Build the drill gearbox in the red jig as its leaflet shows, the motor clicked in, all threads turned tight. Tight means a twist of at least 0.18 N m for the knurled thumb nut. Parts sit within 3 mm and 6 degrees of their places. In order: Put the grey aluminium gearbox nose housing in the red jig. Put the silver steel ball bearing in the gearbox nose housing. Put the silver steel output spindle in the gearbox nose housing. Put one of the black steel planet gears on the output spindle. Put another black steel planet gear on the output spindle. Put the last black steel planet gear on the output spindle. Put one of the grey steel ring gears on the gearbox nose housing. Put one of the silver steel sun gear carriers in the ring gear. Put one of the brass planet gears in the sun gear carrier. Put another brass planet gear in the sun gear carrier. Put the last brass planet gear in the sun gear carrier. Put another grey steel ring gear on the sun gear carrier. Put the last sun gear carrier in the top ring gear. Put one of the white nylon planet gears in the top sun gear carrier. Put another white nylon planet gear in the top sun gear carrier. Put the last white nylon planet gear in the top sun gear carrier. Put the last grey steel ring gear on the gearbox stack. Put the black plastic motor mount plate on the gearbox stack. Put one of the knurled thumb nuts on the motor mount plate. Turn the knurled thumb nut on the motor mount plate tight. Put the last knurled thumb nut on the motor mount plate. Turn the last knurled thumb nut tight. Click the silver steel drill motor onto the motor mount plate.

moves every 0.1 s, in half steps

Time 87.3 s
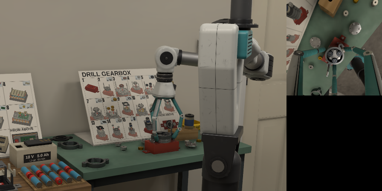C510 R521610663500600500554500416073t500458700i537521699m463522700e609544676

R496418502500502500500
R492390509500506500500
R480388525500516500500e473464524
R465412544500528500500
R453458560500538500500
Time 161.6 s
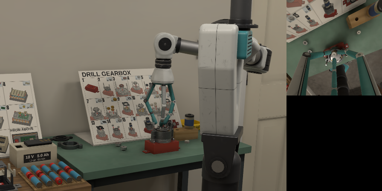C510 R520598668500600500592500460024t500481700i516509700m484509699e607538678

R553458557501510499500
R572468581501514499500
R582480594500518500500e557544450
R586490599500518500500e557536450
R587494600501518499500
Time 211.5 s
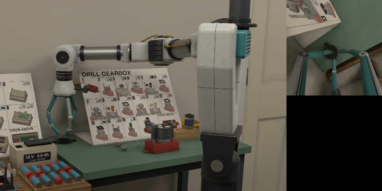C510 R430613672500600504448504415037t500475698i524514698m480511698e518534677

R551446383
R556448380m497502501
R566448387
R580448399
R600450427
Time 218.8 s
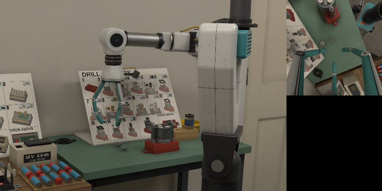C510 R473596652501600502455502411060t500463699i531518700m469518700e552526689

R374510465499514501500
R374510468500512503500e386512468
R373512478500512503500
R377514495500512503500
R391520530499510501500
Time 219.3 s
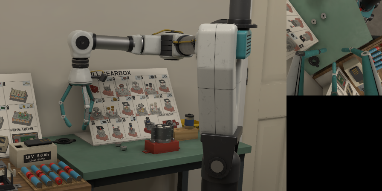C510 R445600647501600500446501416060t500463699i531518700m469518700e526530681

R412524566499508501500
R437526597
R459528615
R472528619
R479528614
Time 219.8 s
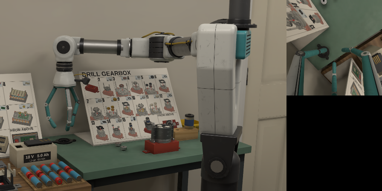C510 R430606667501600499443500418060t500463699i531518700m469518700e519531678

R485532584
R492532550
R498528520
R499518504
R501508499
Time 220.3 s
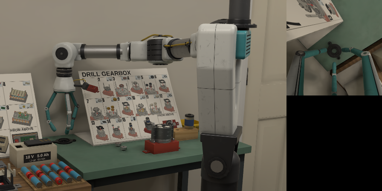C510 R428612679500600499443500418060t500463699i531518700m469518700e517534676

hold
hold
hold
hold
R501514496501500501500
R503532494
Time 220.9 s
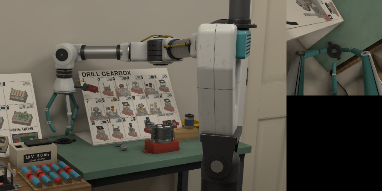C510 R428613679500600500443500418060t500463699i531518700m469518700e518534676

R504540496
R503536497
R501522499
R501514499
hold
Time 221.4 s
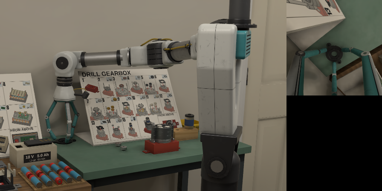C510 R428621679500600500443500418060t500463699i531518700m469518700e518537676

hold
hold
Rt500502500m502499500
Rt500508500m504497500
Rt500505500
Rt500505500m504497500
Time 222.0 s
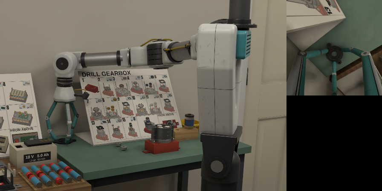C510 R428621679500600500443500418054t500469699i532518700m472516700e518537676

Rt500501500i498499500m502499500
Rt500507499i489494498m509495498
Rt500508498i488493497m510494497
Rt500509498i488493497m511494497
R501496496t500510498i487493497m513493497
R501488496t500511497i486492496m514492496
R502478491t500512497i484491496m516491496
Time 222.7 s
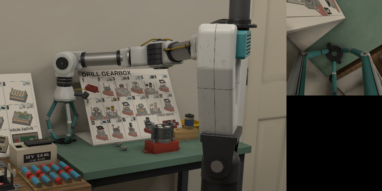C510 R428620678500600500443500418049t500471699i529517699m473515699e518537676

R506462476t500513497i483490496m517490495
R511450450t500514497i482489495m519489495
R515440419t500515496i480488494m520488494
R521436394t500516496i479487494m521488493
R528436381t500517495i477486493m523487492
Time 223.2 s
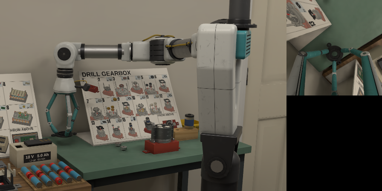C510 R431610665499600501443500418049t500471699i529517699m473516699e520534678

R538438382t500519495i476485493m524486492e507478507
R561440399i475485492m525485492
R588442423499498499500
R613452460499496499500
R626458494
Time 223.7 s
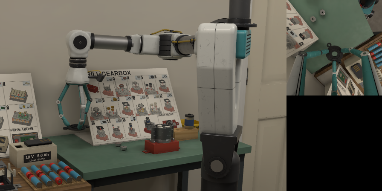C510 R447598648499600501444500417049t500471699i529517699m473516699e527529682

R632466516499496499500
R635470524499494499500
R636472527
R636472527500494497500
R633472527500494497500
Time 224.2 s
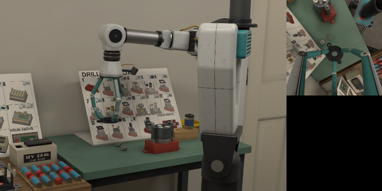C510 R476592654499600501448500415049t500471699i529517699m473516699e555525689

R633472527
R633472527499496499500
R634474526499494499500
R633476527501494499500
R625478523501494499500
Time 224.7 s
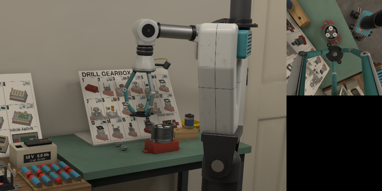C510 R504587660499600501451500413049t500471699i529517699m473516699e586518688

R601486520e620476461
R573496513
R538504506
R516508501
R504506498
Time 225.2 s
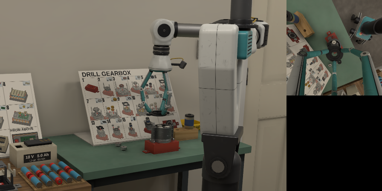C510 R517587663499600501452500412049t500471699i529517699m473516699e603515682

hold
hold
hold
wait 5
R515504498500496500500
R528512499500494500500
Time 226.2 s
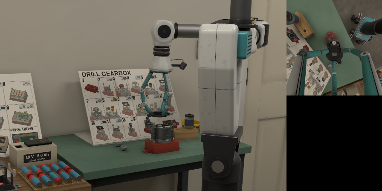C510 R518588663500600501453500412049t500471699i529517699m473516699e604515682

R533518500500494500500
R524520500
R513518498
R503514497
R501510496
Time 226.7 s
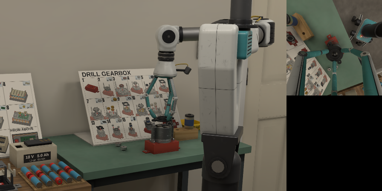C510 R521592664499600500455500411049t500471699i529517699m473516699e609513679

R500506497
R500506497
R500506497
hold
R503502497
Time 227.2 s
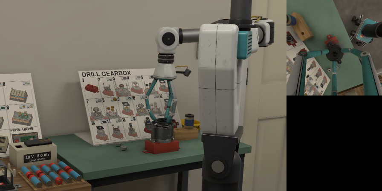C510 R521594664500600500455500411049t500471699i529517699m473516699e608513680

hold
hold
hold
R500504497
R500510497
R500514497
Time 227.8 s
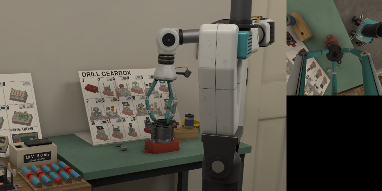C510 R521595664499600500455500411049t500471699i529517699m473516699e608513680

R500514497
hold
R500504497
hold
hold
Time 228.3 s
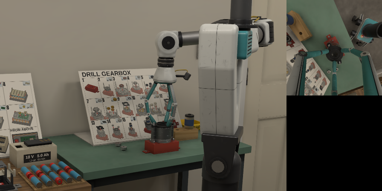C510 R521598664500600500455500411049t500471699i529517699m473516699e608513680

hold
R503496497t500517496i477486493m522487493
R503494497t500507498i487492496m512493496
Rt500496500i498498499m500500499
R500494497t500492501i503501500m495502500
R500494497t500491501m494503500
R500490497t500495501
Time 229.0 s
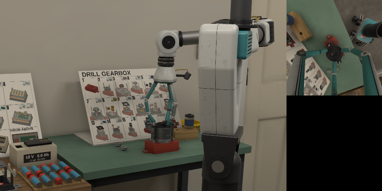C510 R521597664500600500455500411058t500464699i530518699m470517699e608513680

R500476497t500499500m498501500
R500458497
R500450497m501500500
R501454496
R503470497
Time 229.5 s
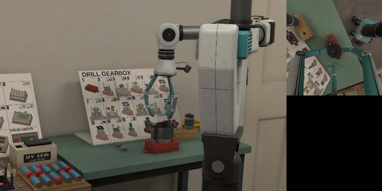C510 R521590664499600501455500411061t500463700i531518699m468518699e609513679

R501484496
hold
hold
hold
Rt500497501i503501501m497501501
Rt500483504i515509504m485508504
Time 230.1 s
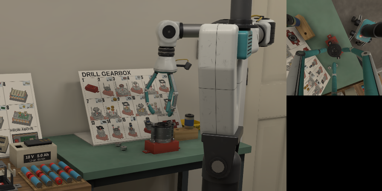C510 R521588663500600500455500411064t500461700i533519700m467519700e609513679

Rt500464504i533519504m467519504
Rt500451500i543525500m457525500
Rt500461496i536520496m464521496
Rt500478496
Rm493504498
